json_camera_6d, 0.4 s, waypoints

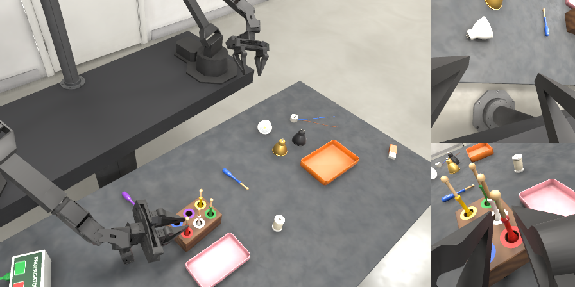R -83 200 866, 84 1 54, 39 68 -62, 20. L 123 -246 1209, 4 100 3, -81 5 -58, 66. Camera 855, 6 -70 -72
{"right": {"position": [-0.083, 0.200, 0.866], "rotation": [0.371, -0.733, -0.570, 0.389, 0.680, -0.621], "gripper": 0.020}, "left": {"position": [0.123, -0.246, 1.209], "rotation": [0.586, 0.003, -0.810, -0.809, 0.052, -0.585], "gripper": 0.066}}

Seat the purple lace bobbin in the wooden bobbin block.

{"right": {"position": [-0.097, 0.196, 0.857], "rotation": [0.366, -0.765, -0.530, 0.418, 0.644, -0.641], "gripper": 0.020}, "left": {"position": [0.123, -0.246, 1.209], "rotation": [0.588, 0.002, -0.809, -0.808, 0.053, -0.587], "gripper": 0.066}}
